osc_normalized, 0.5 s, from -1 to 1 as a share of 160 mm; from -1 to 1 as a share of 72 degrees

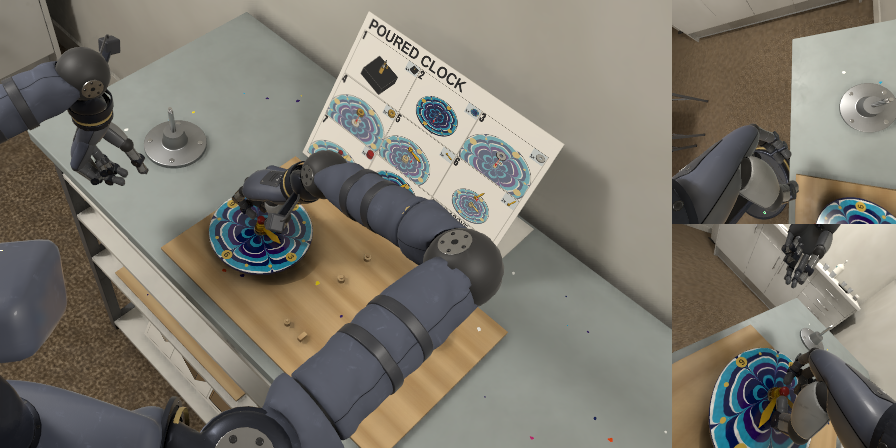R 581 -179 60, 2 3 -100, 50 87 4, 9, tips 17 30 106, 18 64 108, 7 44 68, -10 40 61, -22 40 54. L 599 37 147, -5 -57 -82, -7 -81 58, 32, tips 15 -23 124, 24 -70 125, 6 -70 125, -10 -41 66, -22 -39 60. Base. Camera -191 -281 1112, 60 -2 -80, 5 -100 6

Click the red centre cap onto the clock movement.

[0.003, -0.004, 0.063, 0.000, 0.000, 0.000, 0.82, 0.000, 0.000, 0.000, 0.000, 0.000, 0.000, 0.000, -0.004, 0.031, 0.001, -0.001, 0.018, -0.001, -0.005, 0.019, 0.000, 0.000, 0.000, 0.000, 0.000, 0.000, 0.33, 0.000, 0.000, 0.000, 0.000, 0.000, 0.000, 0.000, 0.000, 0.000, 0.000, 0.000, 0.000, 0.000, 0.000, 0.000, 0.000, 0.000, 0.000]
